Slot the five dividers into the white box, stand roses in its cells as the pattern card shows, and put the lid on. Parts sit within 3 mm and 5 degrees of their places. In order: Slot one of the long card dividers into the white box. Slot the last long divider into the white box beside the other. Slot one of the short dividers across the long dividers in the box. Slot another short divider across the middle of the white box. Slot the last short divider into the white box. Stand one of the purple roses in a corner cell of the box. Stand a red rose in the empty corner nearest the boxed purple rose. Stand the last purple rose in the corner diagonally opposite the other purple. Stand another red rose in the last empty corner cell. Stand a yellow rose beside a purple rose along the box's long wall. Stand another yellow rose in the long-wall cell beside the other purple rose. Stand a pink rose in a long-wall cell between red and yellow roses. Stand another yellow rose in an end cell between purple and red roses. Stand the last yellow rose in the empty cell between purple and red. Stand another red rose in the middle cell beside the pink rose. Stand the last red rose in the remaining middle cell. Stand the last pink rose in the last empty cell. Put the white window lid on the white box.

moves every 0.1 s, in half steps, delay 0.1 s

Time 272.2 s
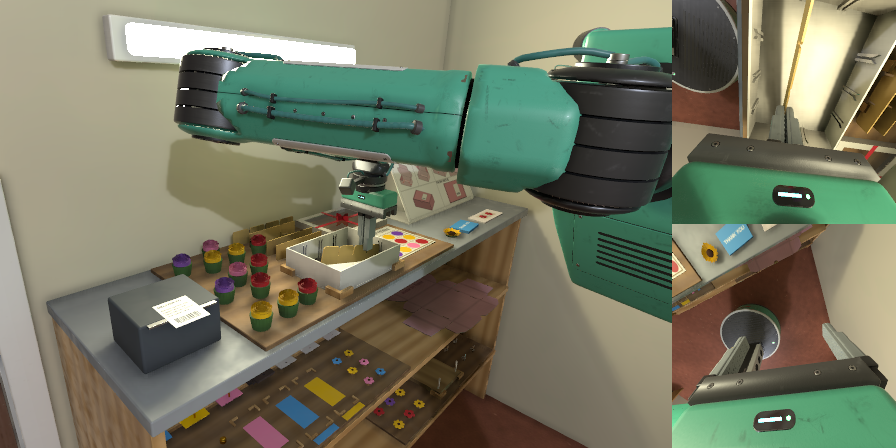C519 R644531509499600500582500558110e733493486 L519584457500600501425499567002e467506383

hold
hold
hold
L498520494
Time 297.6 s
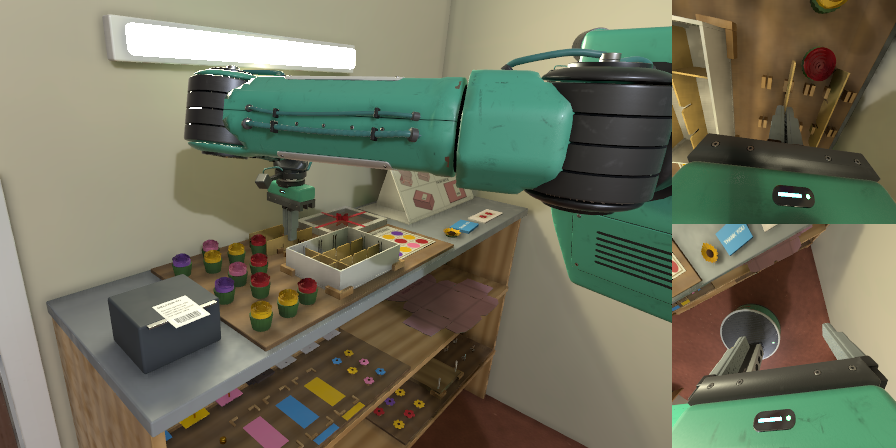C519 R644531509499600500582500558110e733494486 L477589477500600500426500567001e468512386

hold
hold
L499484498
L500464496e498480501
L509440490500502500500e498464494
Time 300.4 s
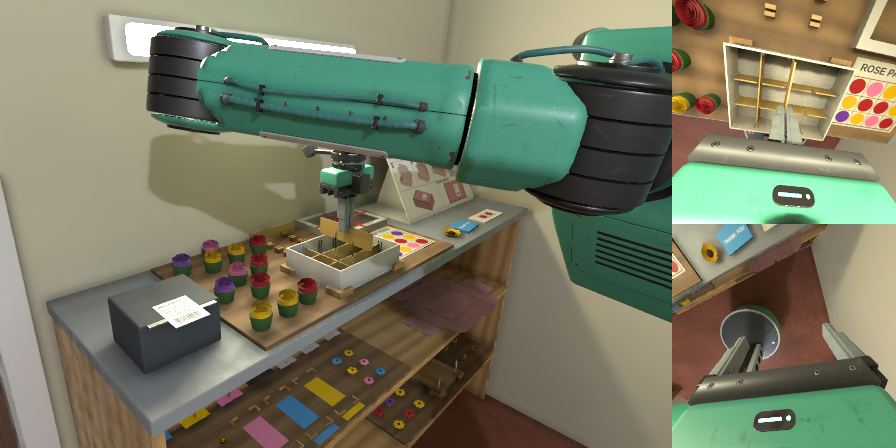C519 R644531509500600500582500558110e733493486 L508573453500600500566500575001e464502373

L501522497
L499532498
L499536498
L501542497
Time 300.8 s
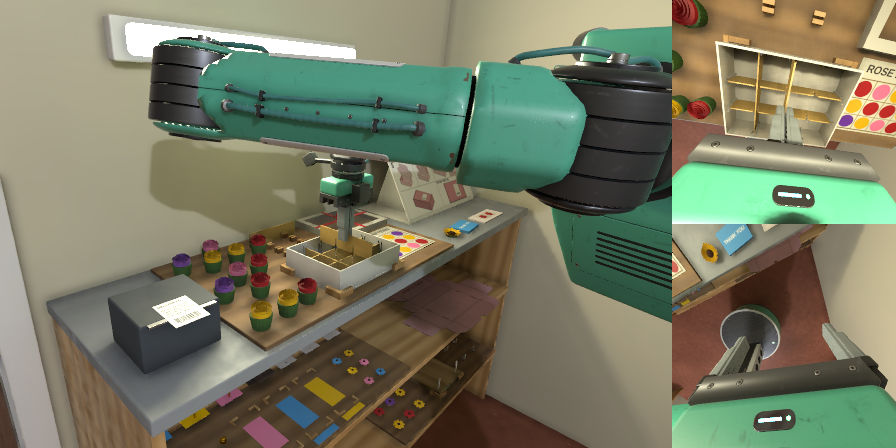C519 R644531509500600500582500558110e733493486 L508582453500600500566500575001e464506374

L501542497
L499532498
L499520498
L501510497
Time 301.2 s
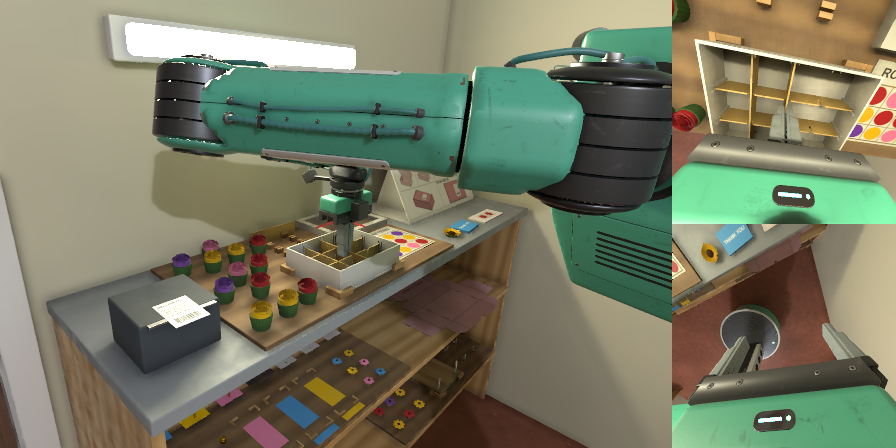C519 R644531509500600500582500558110e733493486 L508588453500600500566500575001e464510375

L501502497
hold
hold
L501500497500500500513
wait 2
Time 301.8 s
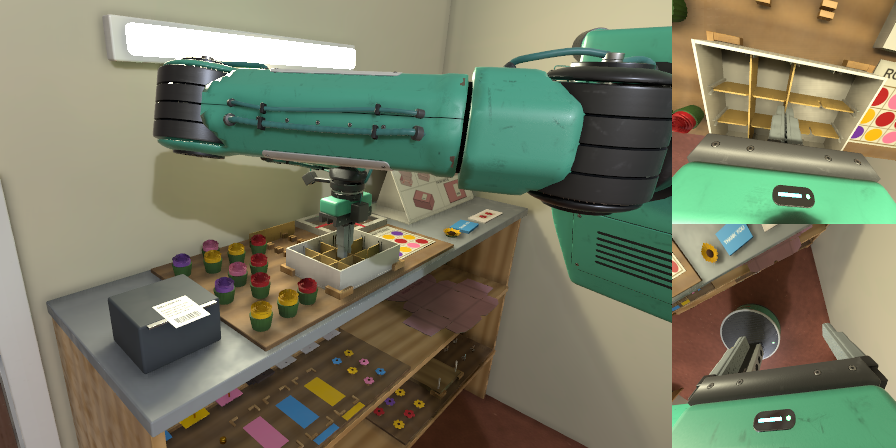C519 R644532509500600500582500558110e733493486 L508588453500600500566500575014e464510375

hold
L498490496
L498476496
L496452502
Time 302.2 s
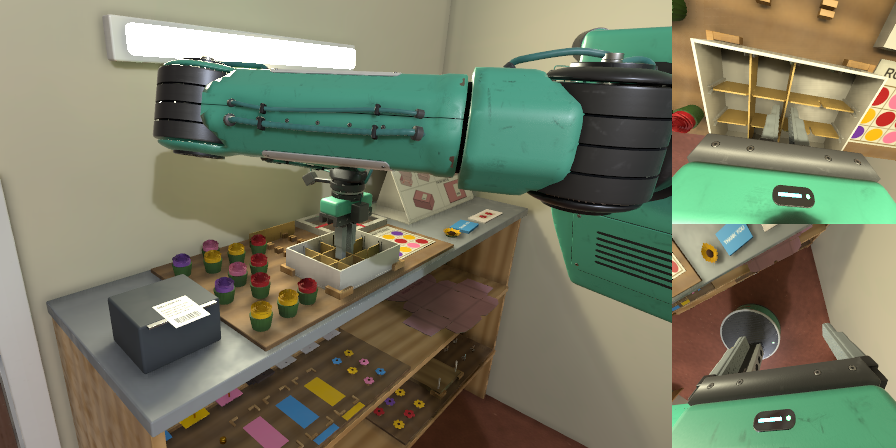C519 R644531509500600500582500558110e733493486 L508586453500600500566500575014e464509374

L491424506
L478428515500484500500
L463458526500458500500e502482506
L452488537500440500500e506490515
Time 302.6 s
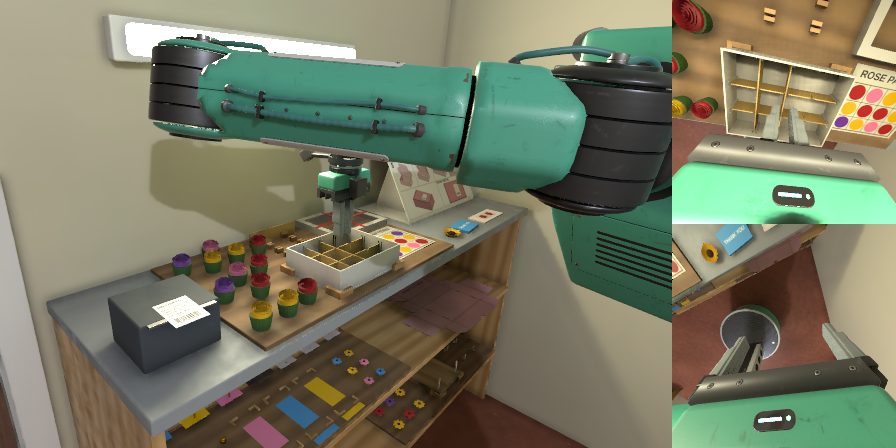C519 R644531509499600500582500558110e733493486 L503573457500600500554500584014e464503374

Re496496502 L443500545500436500500
L439504547500436500500
L439504547500436500500
L440510544500436500500
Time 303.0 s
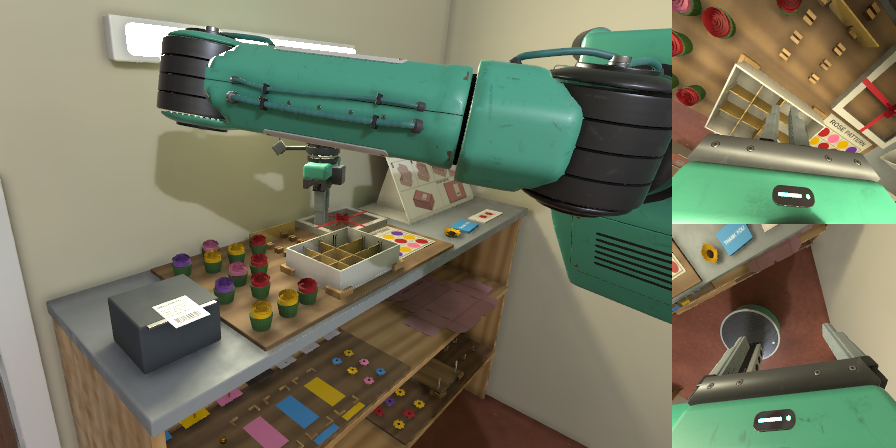C519 R644531509500600500582500558110e733493485 L492573466500600500514500599014e466503379

L440508548501436502500
L437508547501436502500
L439506547503436501500
L441506546503436501500
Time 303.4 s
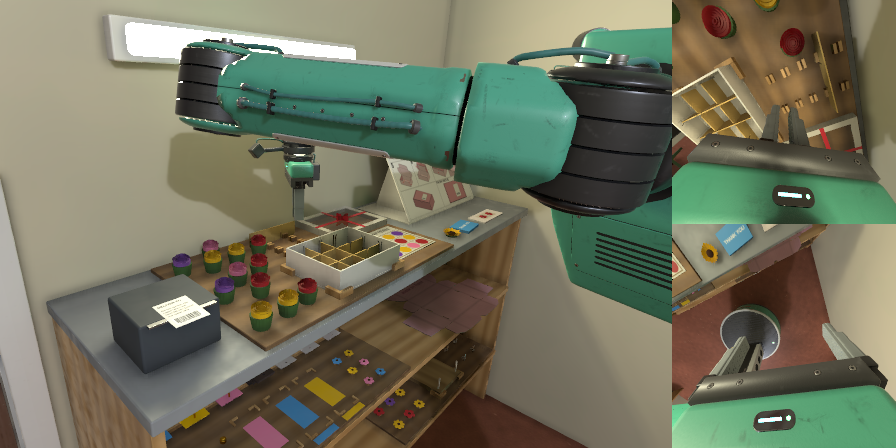C519 R644532509500600500582500558110e733493485 L477575478500600500459500591014e468505386

L443506545500438500500
L452506537500448500500
L467504524501464502500
L481500512501480502500
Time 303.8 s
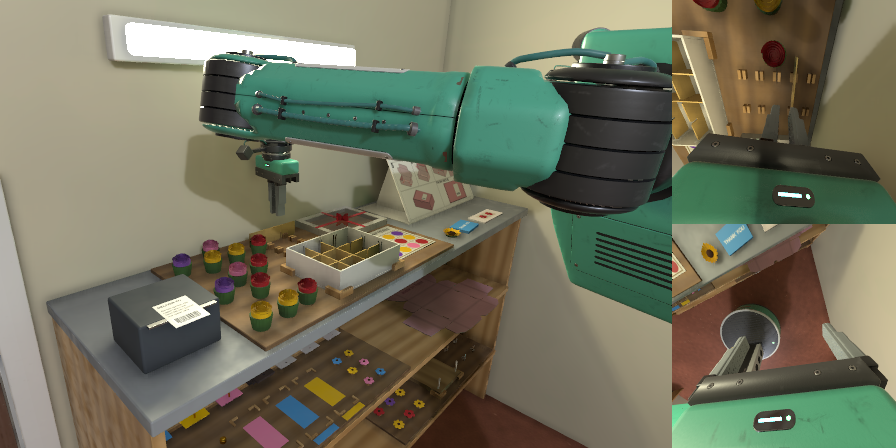C519 R644532509500600500582500558110e733493485 L467577486501600500429501570014e472508395

L493498503
hold
hold
hold
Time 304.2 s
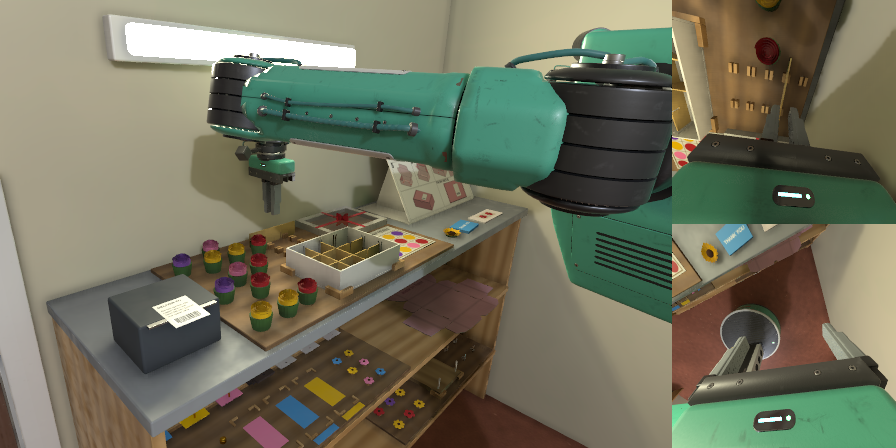C519 R644531509499600500582500558110e733493485 L465577487500600500425500566014e473508395

hold
L500510496
L502524495
L502536495
L503542497
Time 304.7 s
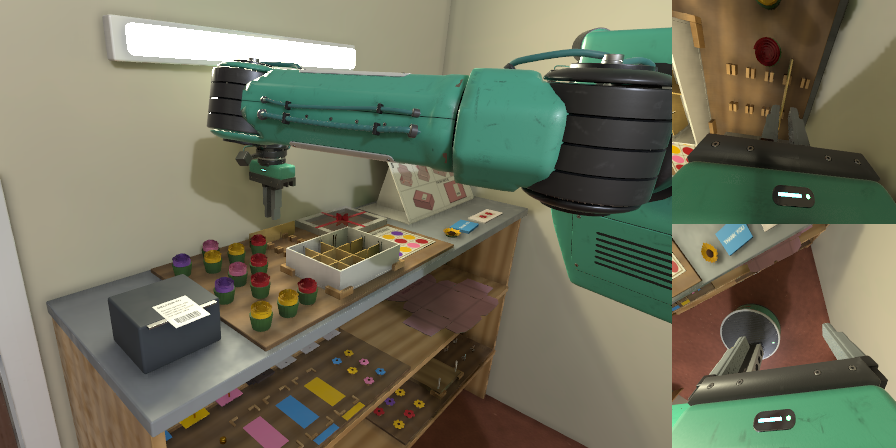C519 R644531509499600500582500558110e733493485 L466582487500600500425500566014e473510395

L502540495
L501528497
L499514498
hold
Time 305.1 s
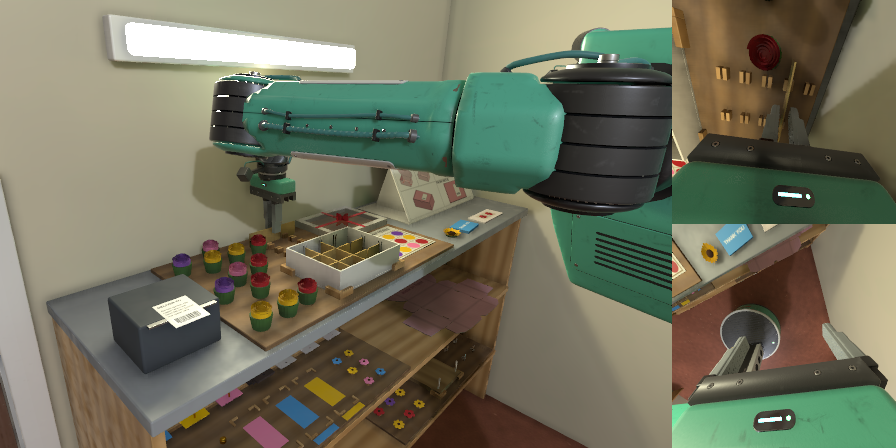C519 R644531509500600500582500558110e733493485 L466589487500600500425500566014e473514396

hold
L501498497500502500486
hold
hold
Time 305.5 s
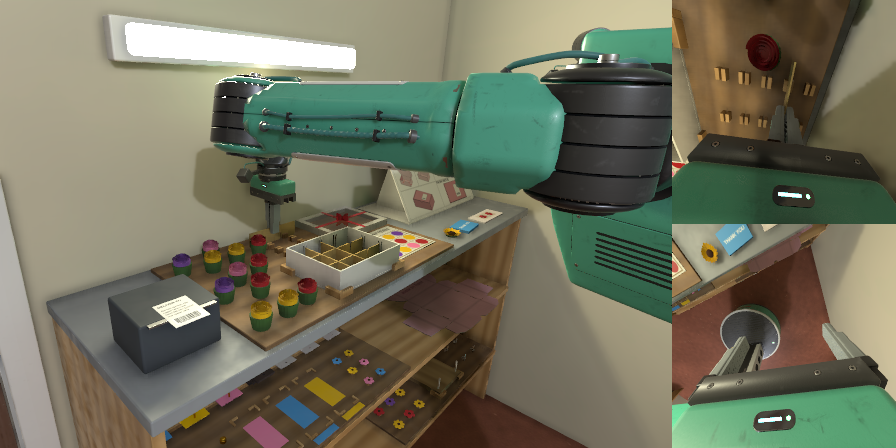C519 R644531509499600500582500558110e733493485 L466589487500600500425500567001e473514396

hold
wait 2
L498482496
L500464496
L511440491
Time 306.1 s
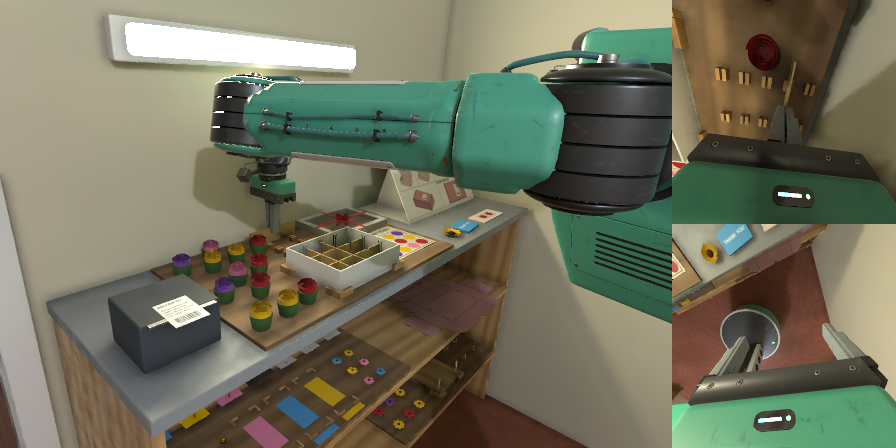C519 R644532509500600500582500558110e733493485 L466586487500600500425500567001e473512395

L524426486500508500500
L537440479500530500500
L548466474500552500500
L558486468500562500500e490488480
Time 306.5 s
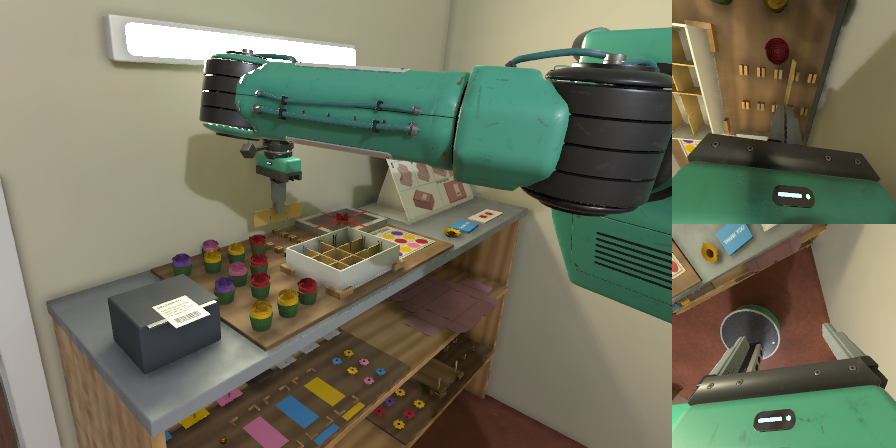C519 R644531509499600500582500558110e733493485 L472574484500600500437500578001e470506391

Re495498504 L565494465502564499500e490488476
L569500463502564499500
L570500460499564498500
L569496463499564498500
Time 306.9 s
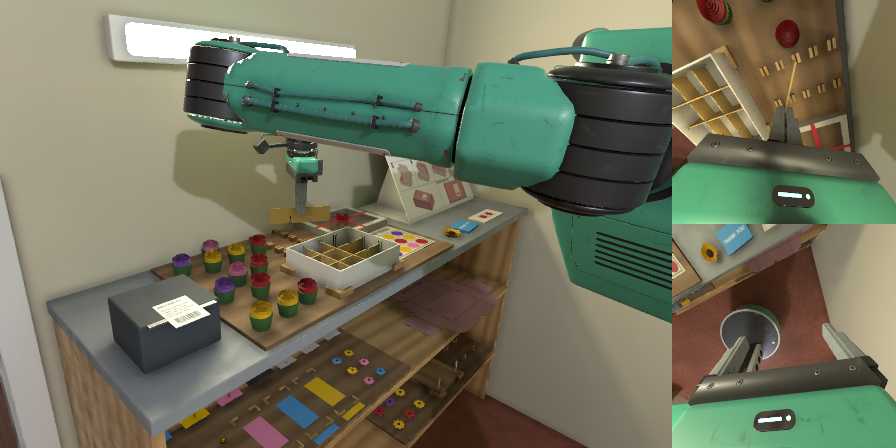C519 R644531509499600500582500558110e733494486 L489573475500600500488499599001e468504385

L569500463500564500500
L571500462500564500500
L571498462499562498500
L567498464499560498500e500498500
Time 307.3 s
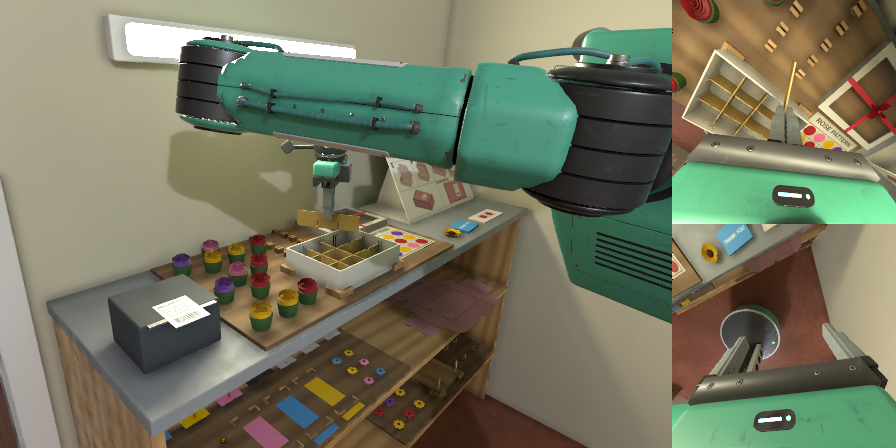C519 R644531509499600500582500558110e733494486 L503573469500600500531500595001e467504383

L561500464500556500500e501496502
L547500472500542500500e502498504
L530498483499526498500e502500506
L514498492499514498500
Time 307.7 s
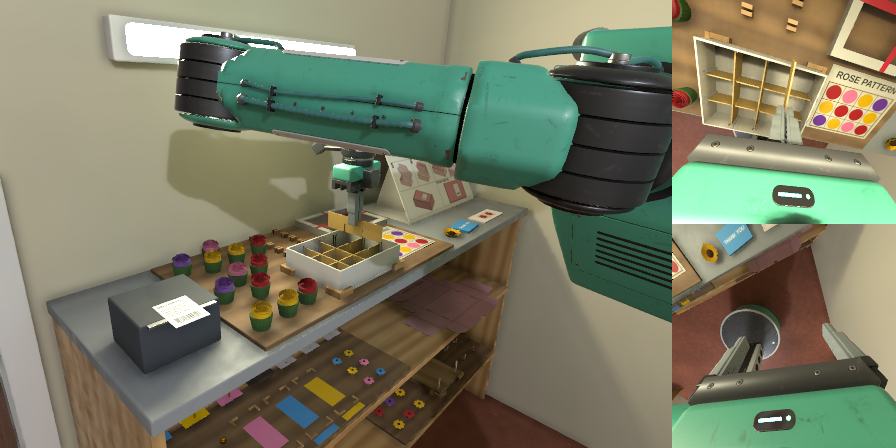C519 R644532509499600500582500558110e733494486 L515573462500600500565500576001e467503384

hold
hold
hold
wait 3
L500504496
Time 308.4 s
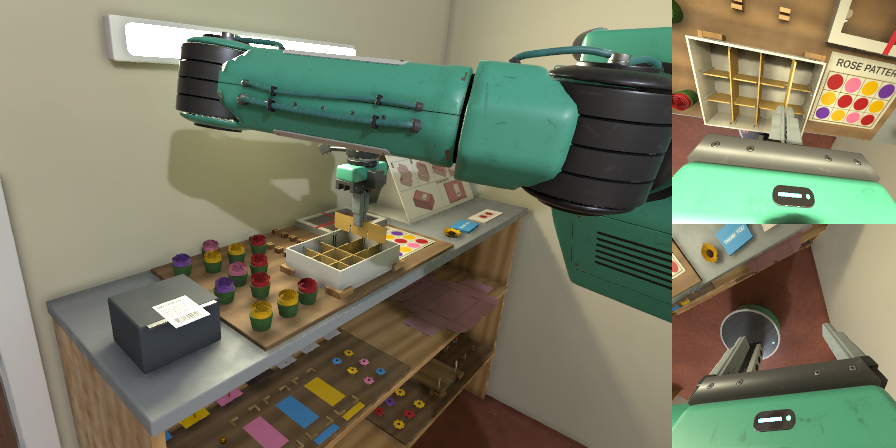C519 R644532509500600500582500558110e733493486 L516573462500600500566500575001e467503384

L502510495
L500518496
L501524497
L501530497
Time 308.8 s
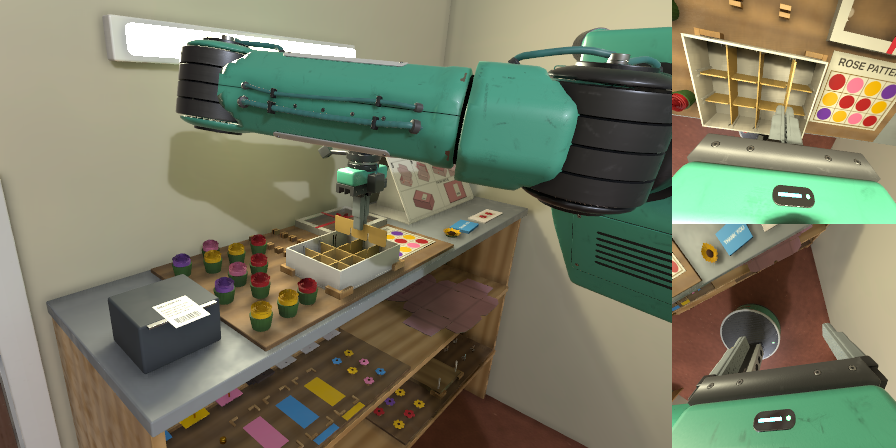C519 R644531509499600500582500558110e733493486 L516576462500600500566500575001e467505384

L499536498
L499540498
L501540497
L500528496
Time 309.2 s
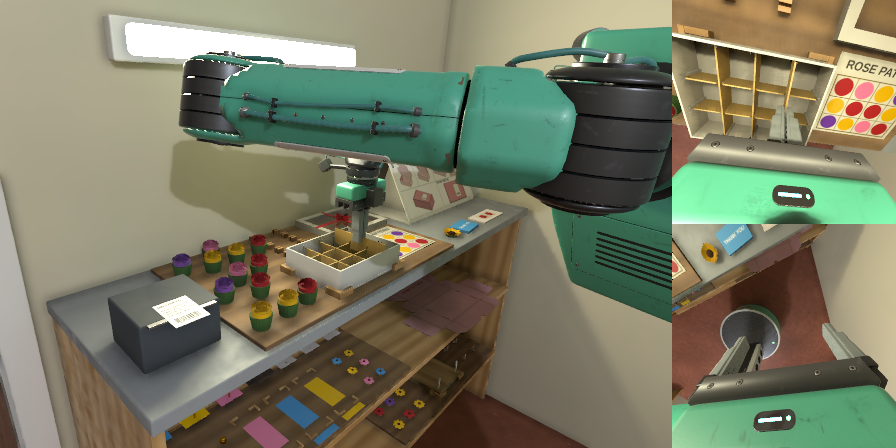C519 R644531509499600500582500558110e733493486 L516585462500600500566500575001e468510385

L498518496
L499508498
hold
hold
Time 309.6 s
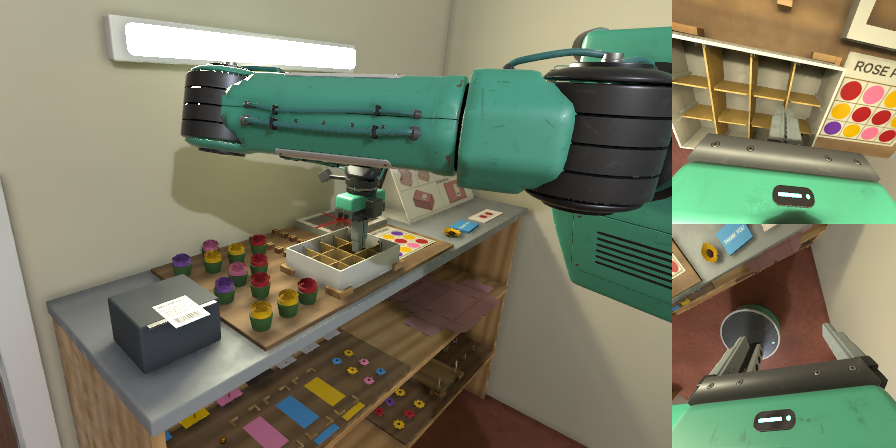C519 R644531509499600500582500558110e733493486 L516588462500600500566500575001e468511385

L499502498500500500513
hold
hold
hold
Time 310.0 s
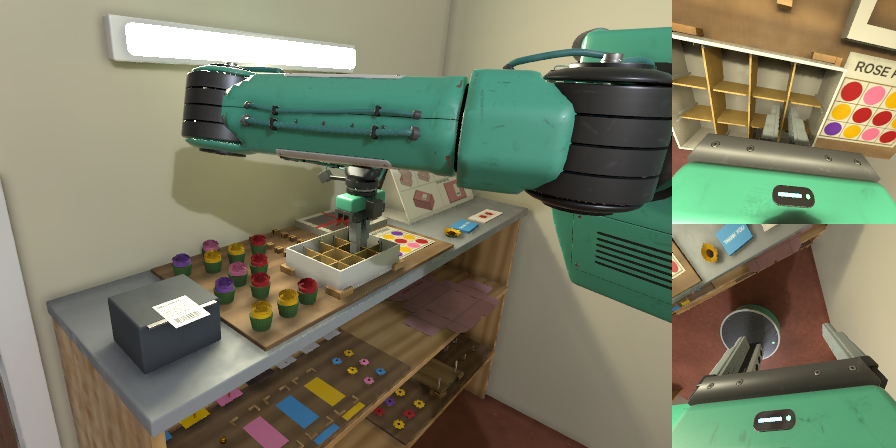C519 R644532509500600500582500558110e733493486 L516589462500600500566500575014e468511385

L500494496
L500480496
L497462497
L490436496e495464489
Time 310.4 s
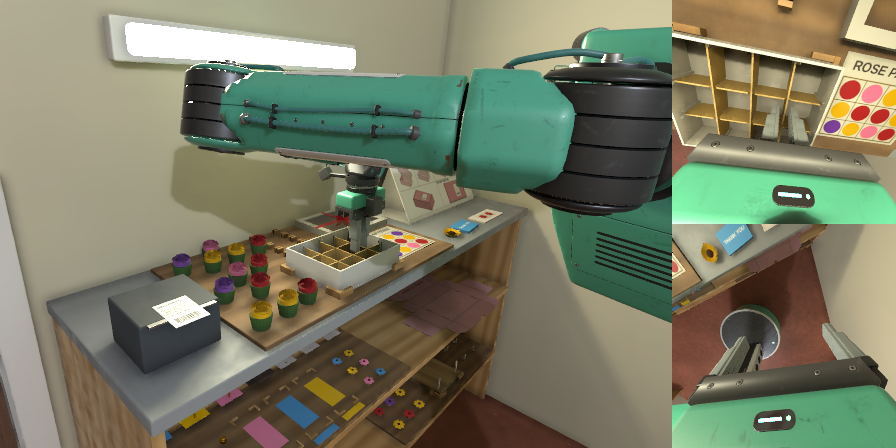C519 R644531509499600500582500558110e733493486 L515583462500600500566500575014e468509385

L475420493
L443444482
L411482472500498500530
L395500470
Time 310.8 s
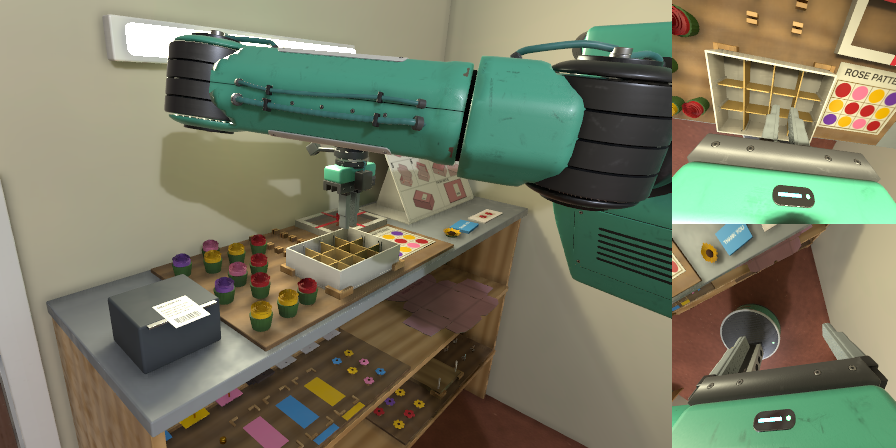C519 R644532509499600500582501558110e733493486 L504573458500600500566500575020e464503375

L393506470
L395506470
L397506469e490502450
L397506469e493502455
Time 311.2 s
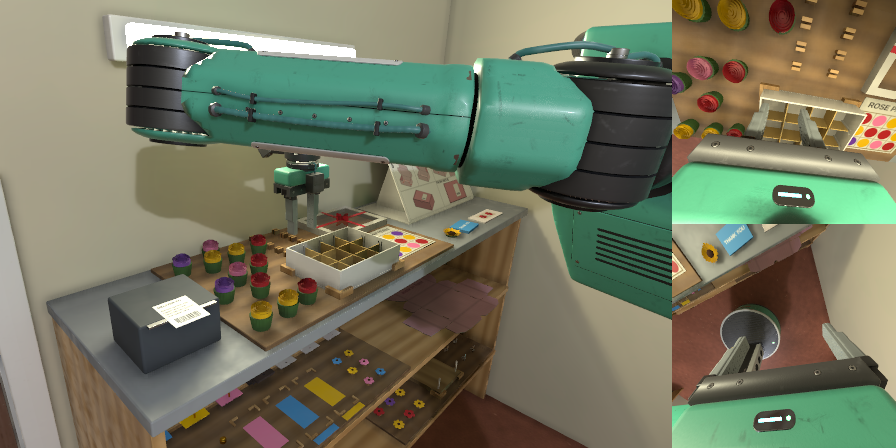C519 R644532509499600500582500558110e733493486 L480575452501600500566500575044e461505362

L395506471e494506459
L395506471e496504469
L397508469501500502500
L395504470
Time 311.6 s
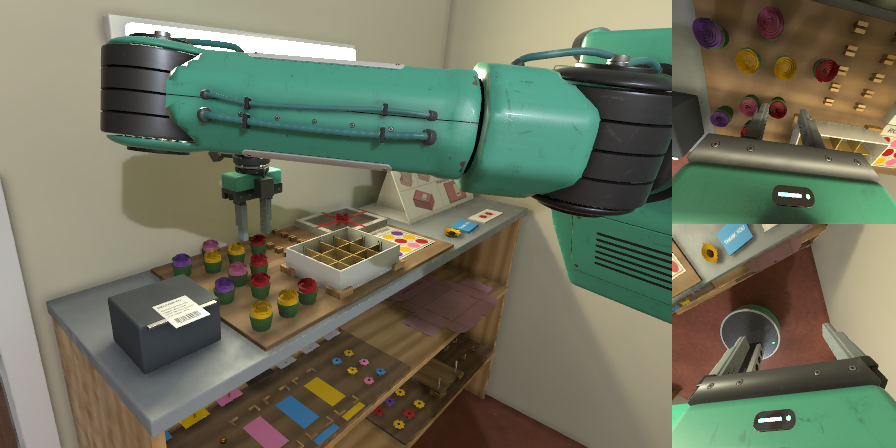C519 R644531509500600500582500558110e733494486 L454577445501600500566500575044e460506354

L397506471
L400506472
L405506474
L429504479
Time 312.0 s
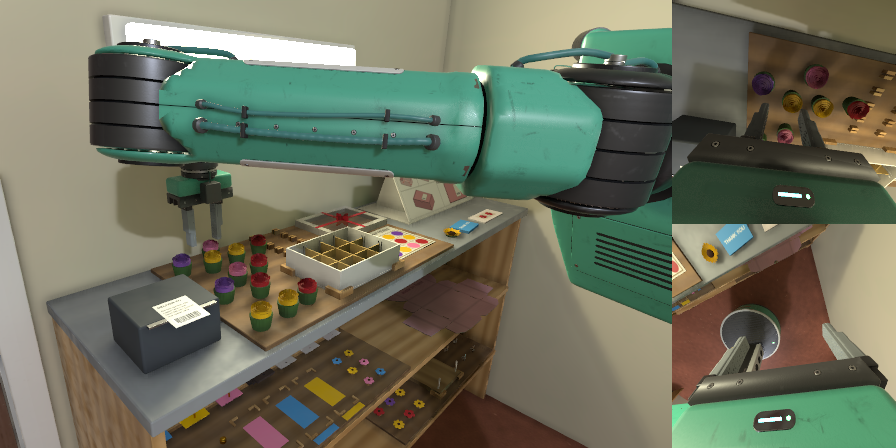C519 R644531509500600500582500558110e733494486 L432578439501600500566499575044e460508351

L455502486
L480498493
hold
L502498499
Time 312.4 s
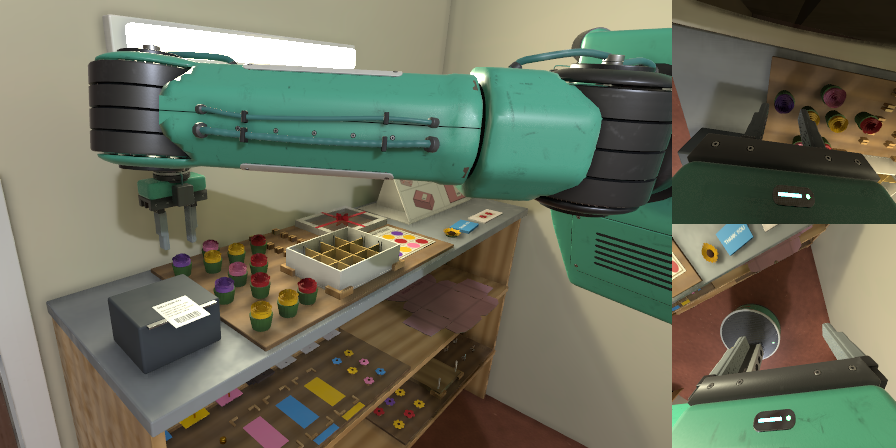C519 R644531509500600500582500558110e733494486 L428579438500600500566500575044e460509351

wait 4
L502498499
hold
L502498499
hold
hold
L504506498
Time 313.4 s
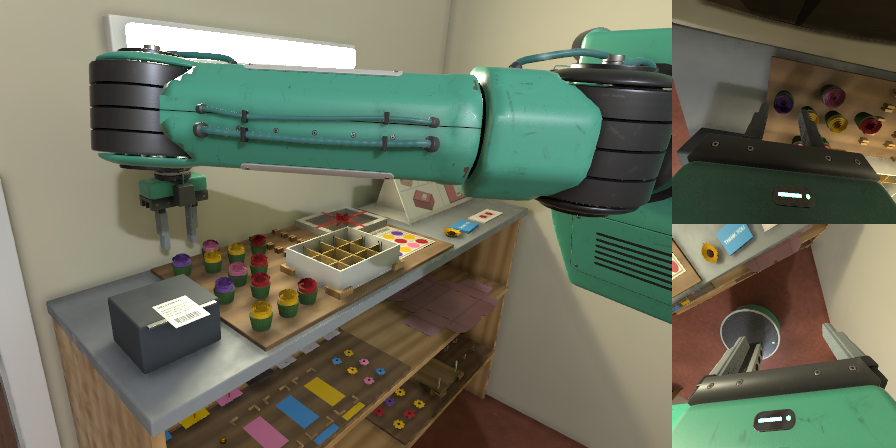C519 R644531509500600500582500558110e733494486 L428579438500600500566500575044e460509351

L504514498
L503526497e499504507
L503532497
L501528497
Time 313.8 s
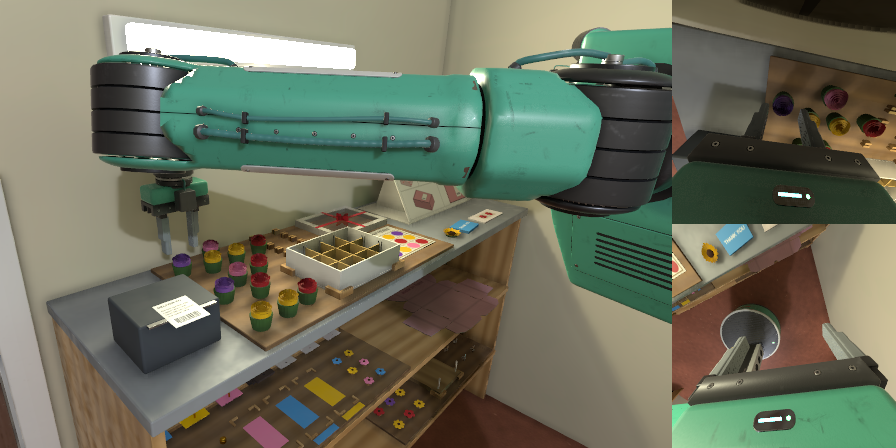C519 R644531509500600500582500558110e733493486 L429583438500600500566500575044e460510352

L501520497
L501510497
hold
hold
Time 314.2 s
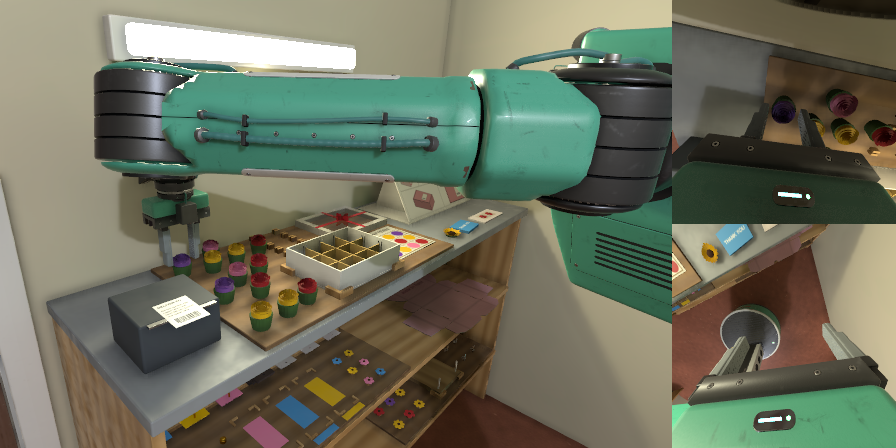C519 R644531509500600500582500558110e733494486 L429587438500600500566500575044e460511352

L502496499500500500489
L502498499
hold
hold
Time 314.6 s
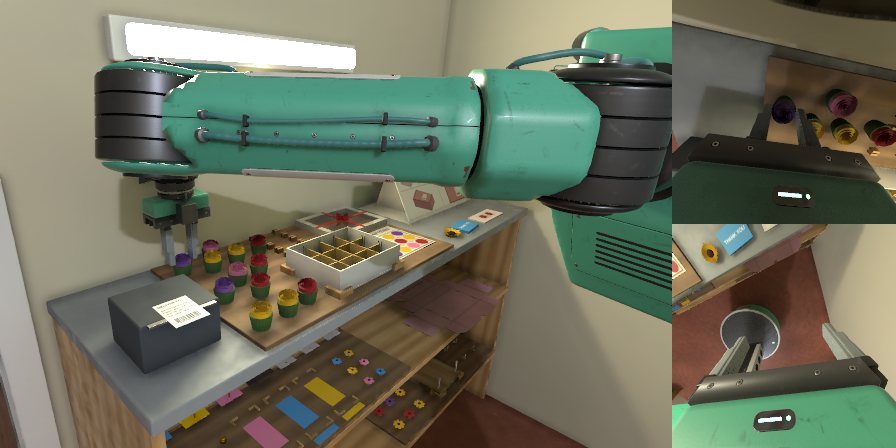C519 R644531509500600500582500558110e733494486 L429587438500600500566500575034e460511352

hold
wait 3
L501484497
L504464498
L512438504
